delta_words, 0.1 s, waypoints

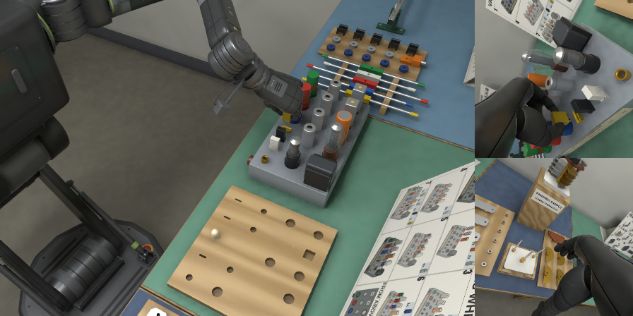R -328 559 101, 0 100 0, 72 0 -70, 96, tips 15 -12 123, 21 106 124, 4 106 125, -13 107 122, -28 104 102. L 112 708 724, 22 88 41, -88 0 47, 7, tips 15 -31 124, 15 -62 126, 7 -45 62, -10 -42 56, -22 -42 51. Base. Camera 807, 0 77 64, 100 1 0

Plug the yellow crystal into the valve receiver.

R down 1 near 1 ccw 1 L right 1 down 12 tipaway 0 close 7t502482494i503520493m500500500r500500500l501501501 B500500500
